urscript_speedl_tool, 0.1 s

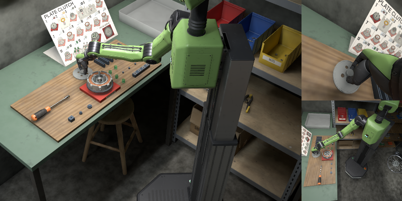R -310 1431 1729, -2 100 -1, -62 0 79, 13, tips 15 27 125, 15 66 126, 6 43 74, -10 40 66. Base. Camera 2317, 3 69 73, 100 -4 0

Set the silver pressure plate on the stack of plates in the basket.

speedl(in_tool([0.000, 0.000, 0.000, 0.00, 0.00, 0.00]), a=5)
rq_move(255)
set_thumb([0.005, 0.066, -0.014])
set_index([0.009, -0.040, -0.018])
set_middle([0.000, -0.001, -0.011])
set_ring([0.000, 0.005, -0.011])
set_base([0.000, 0.000, 0.00])
